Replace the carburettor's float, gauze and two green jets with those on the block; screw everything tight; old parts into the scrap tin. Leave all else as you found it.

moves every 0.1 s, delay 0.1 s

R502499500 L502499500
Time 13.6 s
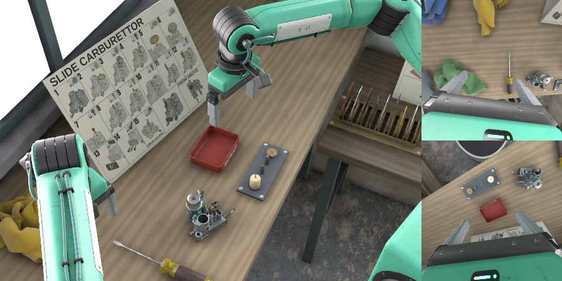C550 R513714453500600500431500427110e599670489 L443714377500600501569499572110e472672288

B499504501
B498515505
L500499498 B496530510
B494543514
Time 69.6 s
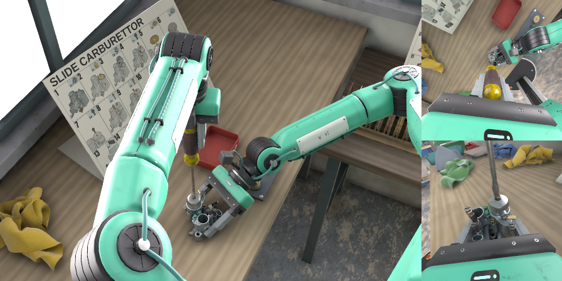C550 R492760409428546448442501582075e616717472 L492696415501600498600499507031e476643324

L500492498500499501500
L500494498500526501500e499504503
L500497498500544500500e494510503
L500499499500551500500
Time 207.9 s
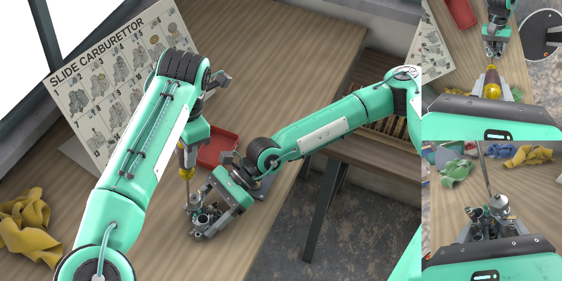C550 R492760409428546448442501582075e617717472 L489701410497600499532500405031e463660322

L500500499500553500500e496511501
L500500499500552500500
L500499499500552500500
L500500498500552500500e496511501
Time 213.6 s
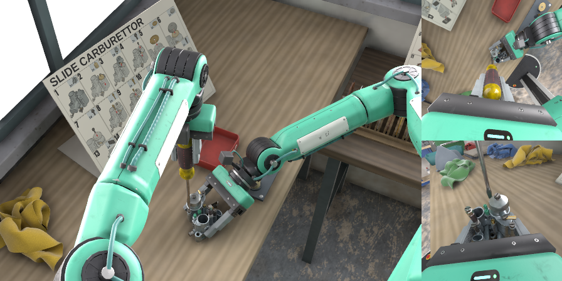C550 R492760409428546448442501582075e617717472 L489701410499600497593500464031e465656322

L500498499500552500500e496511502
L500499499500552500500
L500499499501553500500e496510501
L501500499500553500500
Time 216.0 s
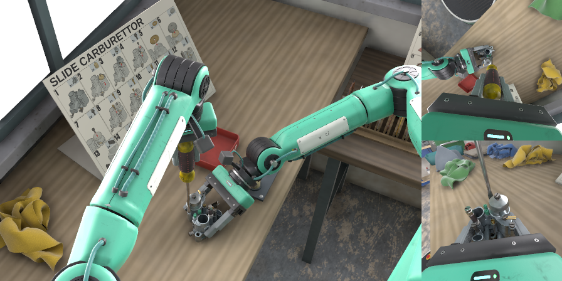C550 R492760409428546448442501582075e617717472 L489702410499600504403500477031e460671323

L500499498500455500500
L500499498500447500500e503491500
L500499498500447500500
L500499498500446500500e504491501
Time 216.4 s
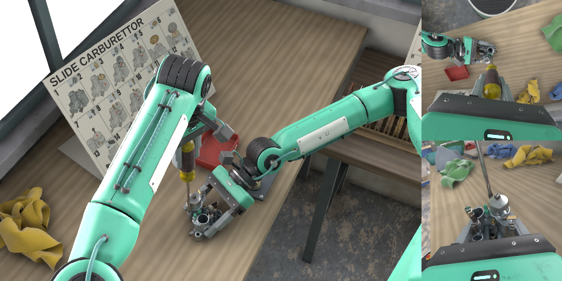C550 R492760409428546448442501582075e617717472 L489702410497600503435500424031e461667323

L500499498500446500500
L500499497500447500500e504491500
L500499497500447500500
L500499498500446500500e505490500
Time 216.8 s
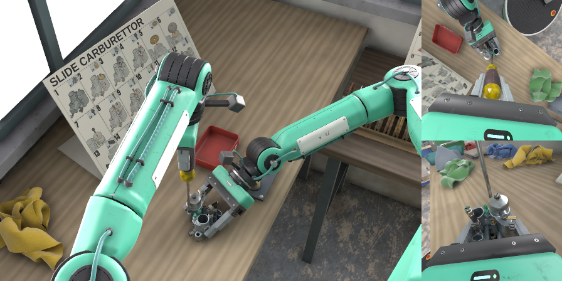C550 R492760409428546448442501582075e617717472 L489702410497600500509501400031e463663322

L501499498500446500500
L501499498500446500500e505490501
L501499498500447500500
L501499498500447500500e505491500
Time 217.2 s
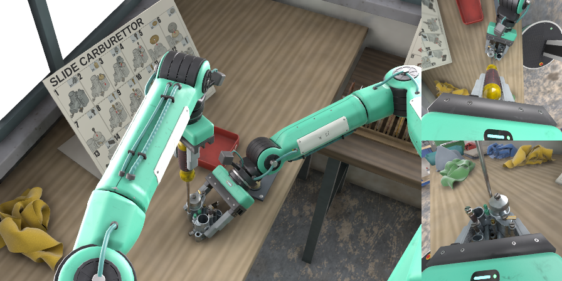C550 R492760409428546448442501582075e617717472 L489702410498600498579500438031e465658322

L501499498500447500500
L501499498500446500500e505490499
L500498498500451500500
L500495498500473500500
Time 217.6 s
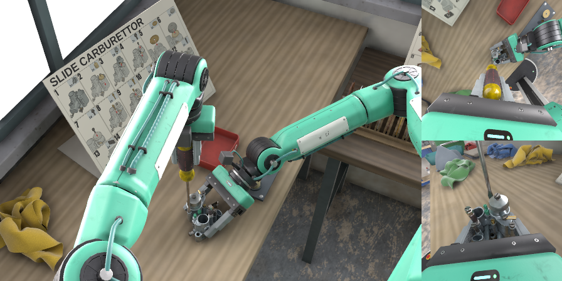C550 R492760409428546448442501582075e617717472 L489702410501600497599500513031e466653321

L500493498500499500500
L500494499500525500500e500503504
L500497499500543500500e498508505
L500498498500551500500
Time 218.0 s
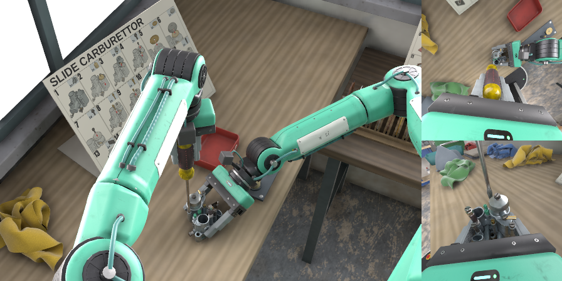C550 R492760409428546448442501582075e617717472 L489700410501600497600500503031e466654321

L499499498500552501500e496513504
L499499499500552501500
L501499499500553500500e497510504
L501500498500553500500
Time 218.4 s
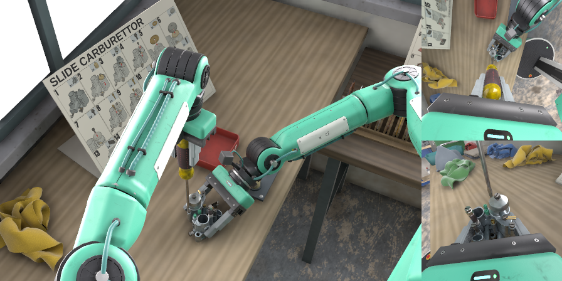C550 R492760409428546448442501582075e617717472 L489700410497600498573500431031e464659322

L500499498500552500500
L500499499500552500500e496511502
L500499499500552500500
L500500499500552500500e496511500
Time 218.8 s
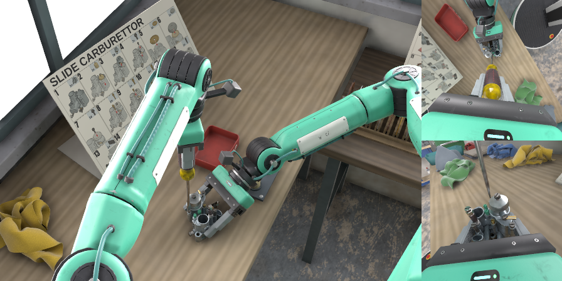C550 R492760409428546448442501582075e617717472 L489700410496600500502500400031e462663323

L500501499500552500500
L500500499500553500500e497510501
L501500498500553500500
L501499498500552500500
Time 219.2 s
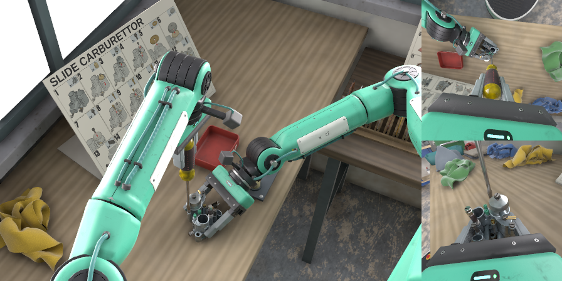C550 R492760409428546448442501582075e617717472 L489701410497600503430500428031e461668323

L500500498500548500500e498509503
L500501499500531500500
hold
L502500499
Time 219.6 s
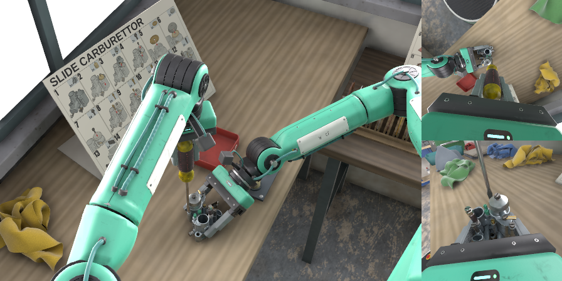C550 R492760409428546448442501582075e617717472 L489702410499600504403500477031e460670323

L502500500
L503500500500500499500
L503500500
L501500499
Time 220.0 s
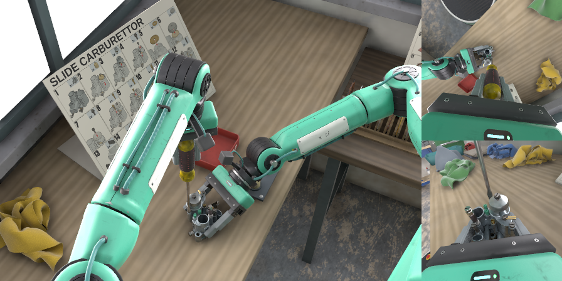C550 R492760409428546448442501582075e617717472 L490702410499600503403500477031e461670324

L499500498
hold
hold
hold
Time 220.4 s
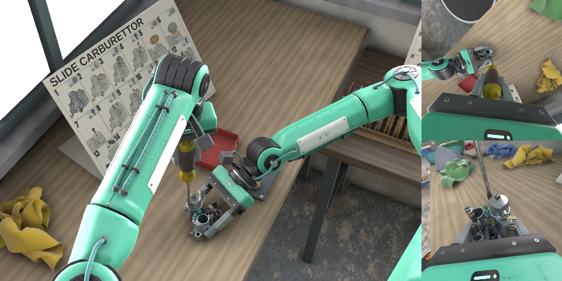C550 R492760409428546448442501582075e617717472 L489702410499600503403500477031e460671323

L500499498501478500500
L500499498501455500500e502493500
L500499498501447500500
L500499499500447500500e504490501
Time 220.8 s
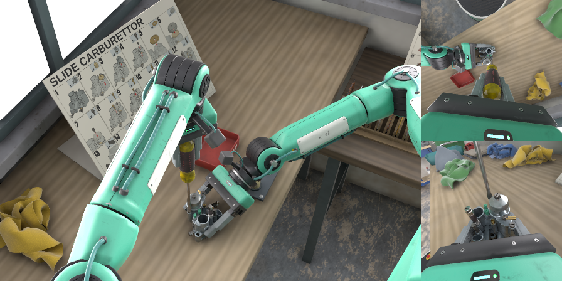C550 R492760409428546448442501582075e617717472 L489702410498600503421500438031e461668323

L500499499500447500500
L500499498500447500500e504491501
L500499498500446501500
L500499498500446501500e505491501
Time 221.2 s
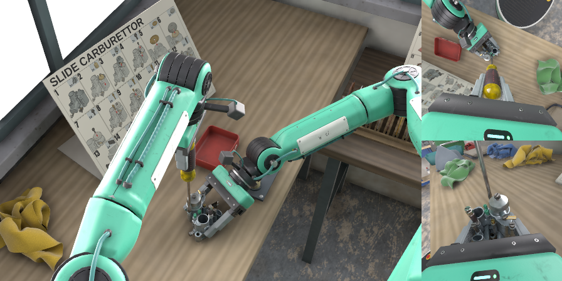C550 R492760409428546448442501582075e617717472 L489702410497600501489500401031e462664323

L500499498500446500500
L500499498500447500500e505490501
L500499498500447500500
L500499498500446501500
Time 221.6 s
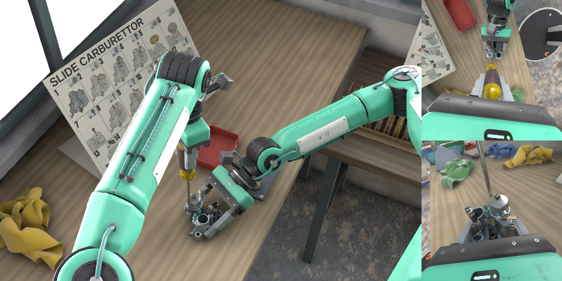C550 R492760409428546448442501582075e617717472 L489702410498600498564500423031e464660322

L500499498500446501500e505491501
L500499498500446500500
L500499498500447500500e505489499
L500498498500451500500
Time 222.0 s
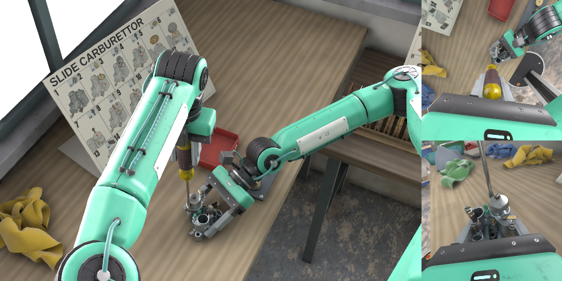C550 R492760409428546448442502582075e617717472 L489702410500600497600500494031e466655321

L501495498500473500500
L501493498500499501500
L500494499500525500500e500504504
L500497499500543500500e498508504
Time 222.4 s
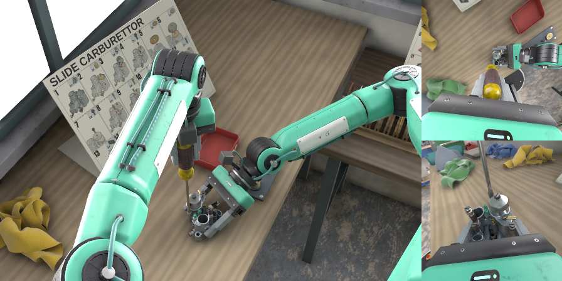C550 R492760409428546448442501582075e616717472 L489701410500600497598500519031e466654321

L499499498500551500500
L500499498500553500500e496512504
L500499498500552500500
L500498498500552501500
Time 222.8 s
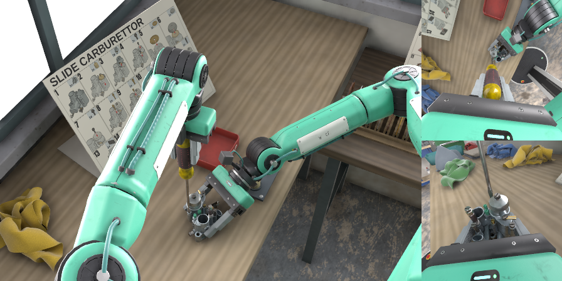C550 R492760409428546448442501582075e617717472 L489700410499600498584500446031e465658322

L500499499500552500500e497510502
L500499499500553500500
L500499499500553500500
L500500498500552500500e496510501
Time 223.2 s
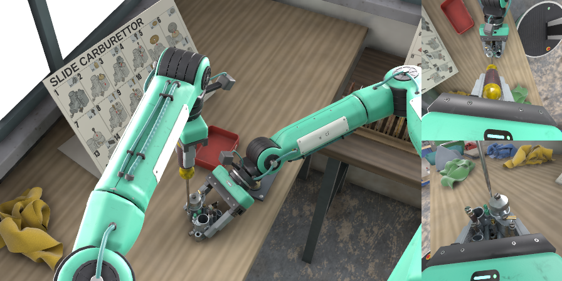C550 R492760409428546448442501582075e617717472 L489700410497600500521500402031e463663323

L500500499500552500500
L501499499500552500500
L501500499500552500500e497509501
L500501498500552500500
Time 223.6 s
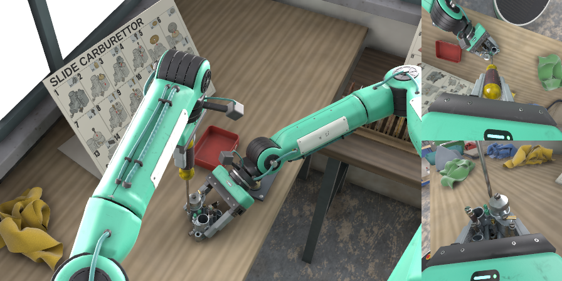C550 R492760409428546448442501582075e617717472 L489701410497600502446500416031e461667323

L500500498500553500500
L501500498500549500500e497511501
L501500499500531500500
L501500499
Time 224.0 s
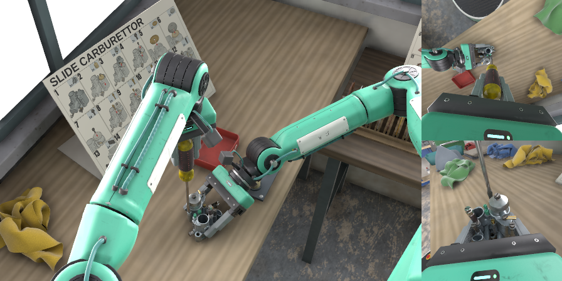C550 R492760409428546448442501582075e617717472 L489701410499600503404500473031e460671323

L501500499
L502500499
L503500500
hold
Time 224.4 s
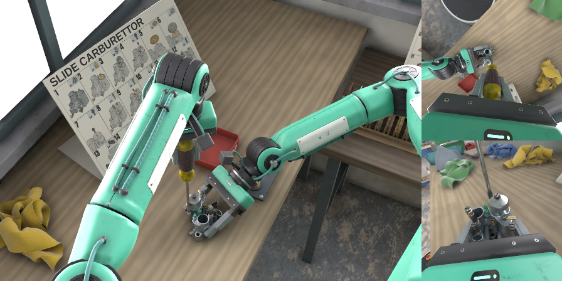C550 R492760409428546448442501582075e617717472 L489701410498600503403499476031e460670324

L501501499
L499501498501500499500
hold
hold
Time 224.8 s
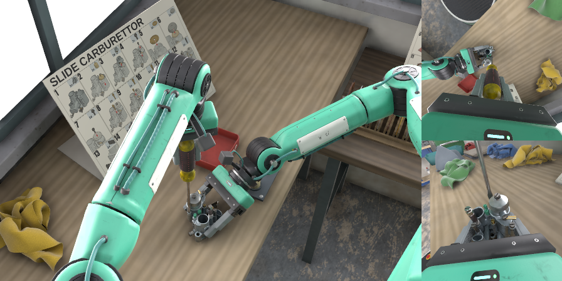C550 R492760409428546448442502582075e617717472 L489702410499600503403500476031e460671323

hold
L500499498500478500500
L499499498501456500500e502493499
L499499498501447500500
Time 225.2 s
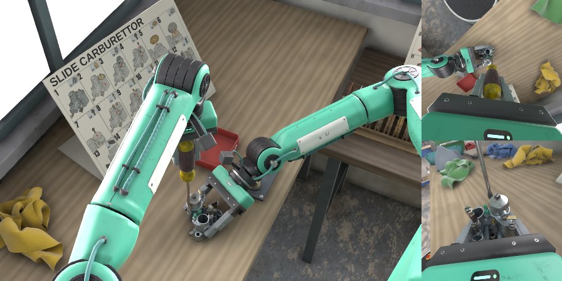C550 R492760409428546448442502582075e617717472 L489702410498600503410500456031e460670323

L500499498501446500500e503491500
L500499498500446500500
L500499498500447500500e504490501
L500499498500447500500
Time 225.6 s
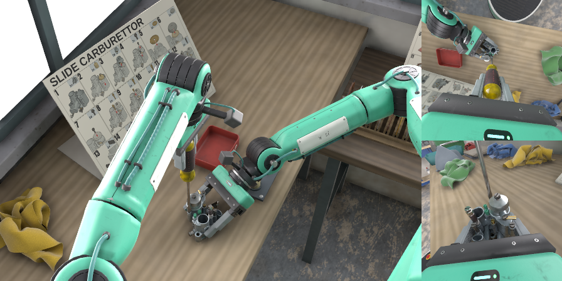C550 R492760409428546448442501582075e617717472 L489702410497600501470500405031e462665323

L501499498500446501500e505491501
L501499498500446501500
L500499498500447500500e504491501
L500499498500447500500
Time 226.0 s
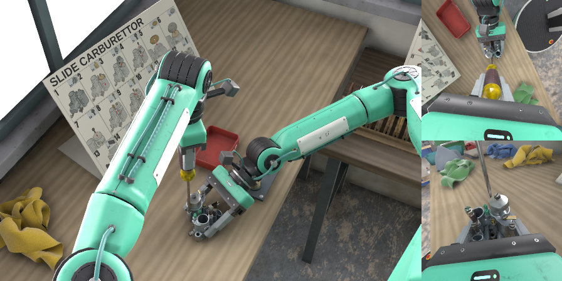C550 R492760409428546448442501582075e616717472 L489702410497600499548500412031e463661323

L500499498500446500500e504491500
L501499498500446501500
L501499498500446501500e505490499
L500499498500447500500
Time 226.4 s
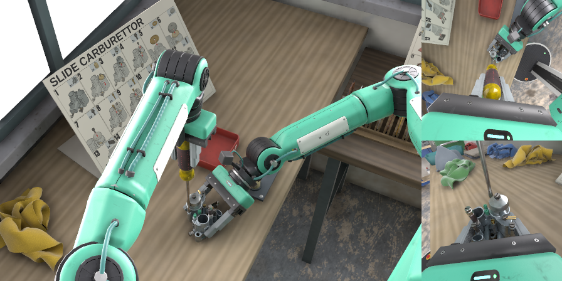C550 R492760409428546448442501582075e616717472 L489702410499600497597500474031e465657322

L500498498500451500500e504491499
L500495498500473500500
L500493498500499501500
L500494498500525501500
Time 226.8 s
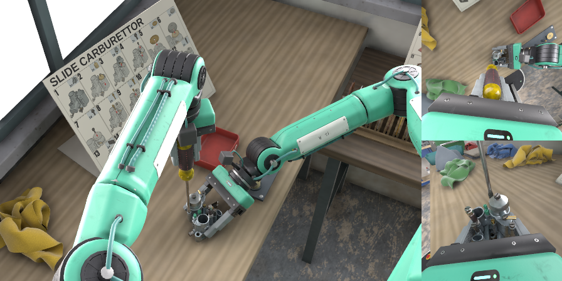C550 R492760409428546448442501582075e616717472 L489701410501600497596500527031e466654321

L500497499500543500500e498509504
L500499499500551500500
L500499499500553500500e497511504
L500498498500553500500
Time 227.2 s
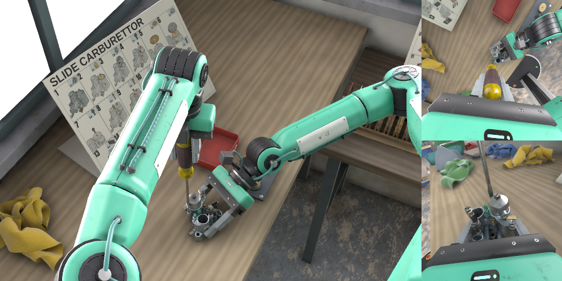C550 R492760409428546448442501582075e617717472 L489700410499600497593500464031e465658322

L500499498500552500500e496511503
L500499499500552500500
L500499499500552500500e497510502
L500500498500552500500
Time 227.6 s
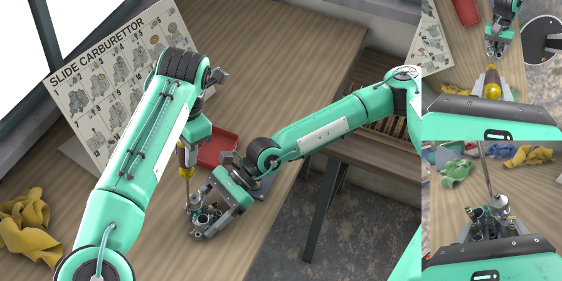C550 R492760409428546448442501582075e617717472 L489700410497600499540500409031e463662323

L500499498500552500500e496510501
L500500499500552500500
L500500499500553500500e497510501
L501501499500553500500
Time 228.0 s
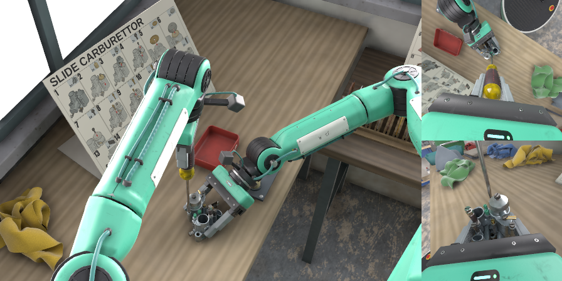C550 R492760409428546448442501582075e617717472 L489701410497600502464500407031e461666323

L501499499500552500500
L500499498500552500500e497510501
L501500498500549500500
L501500498500531500500
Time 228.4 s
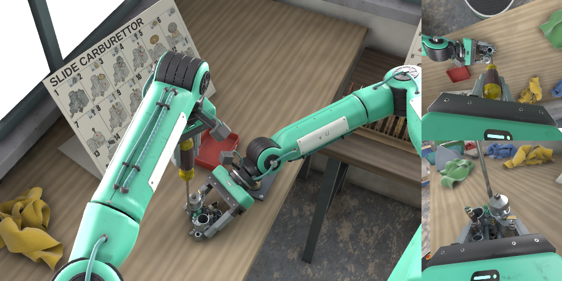C550 R492760409428546448442501582075e617717472 L489701410499600503409500459031e460671323

L501501499500511500500
hold
L502500500
hold
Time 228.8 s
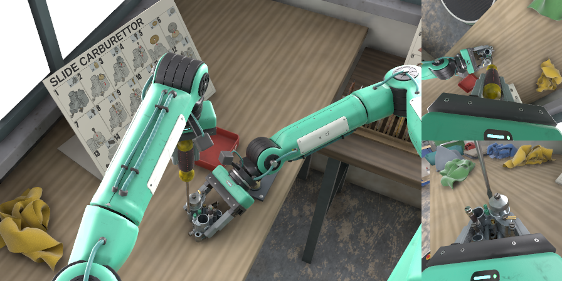C550 R492760409428546448442501582075e617717472 L489701410499600503403500477031e460671324

L503500500
L501501499
L499501498
hold
